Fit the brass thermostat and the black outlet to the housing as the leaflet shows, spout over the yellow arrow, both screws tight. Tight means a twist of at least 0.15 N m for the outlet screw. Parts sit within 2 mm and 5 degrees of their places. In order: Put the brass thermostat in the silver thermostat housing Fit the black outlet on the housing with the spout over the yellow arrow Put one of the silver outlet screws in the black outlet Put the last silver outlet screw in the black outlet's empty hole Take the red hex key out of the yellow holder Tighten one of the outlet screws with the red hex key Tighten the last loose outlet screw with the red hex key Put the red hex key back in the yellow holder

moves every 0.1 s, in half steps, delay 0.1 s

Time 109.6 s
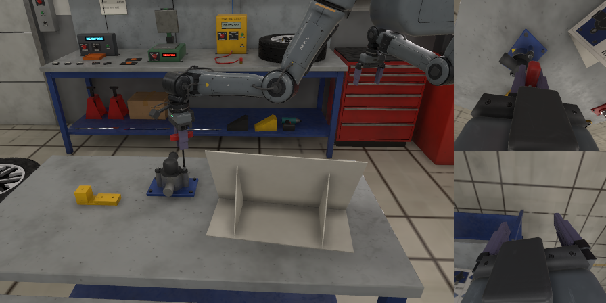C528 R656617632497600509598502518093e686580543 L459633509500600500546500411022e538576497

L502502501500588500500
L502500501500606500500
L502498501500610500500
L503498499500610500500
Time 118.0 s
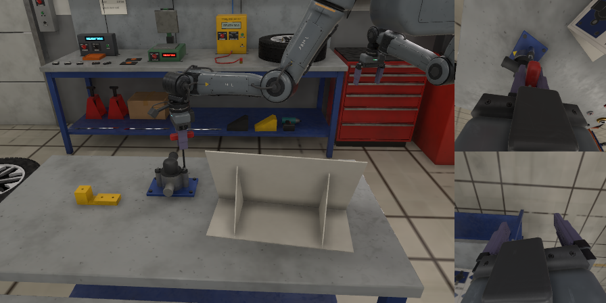C528 R656617632497600509598502518093e686580543 L459632509500600501540501408021e537576497

L501506498500496500500
L500508500
L501506503
hold
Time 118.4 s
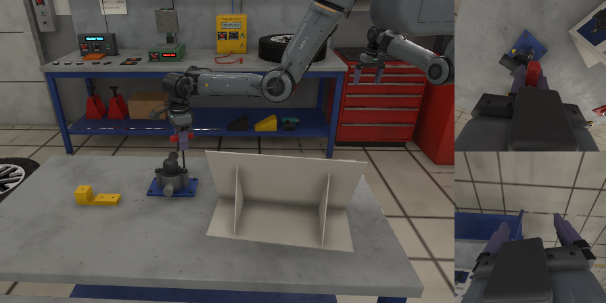C528 R656617632497600509598502518093e686580543 L459634509500600500545500411021e538576498

hold
L499500502500550500500
L499500502500598500500
L502500501502614501500
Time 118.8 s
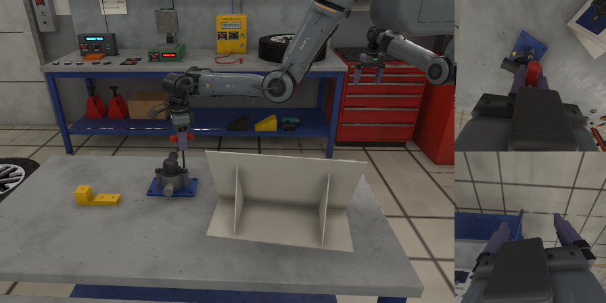C528 R656617632497600509598502518093e686580543 L459634509500600499520499402021e538576498

L502500501502614501500
L500500500500614500500
L500500500501614498500
L500500500500614500500
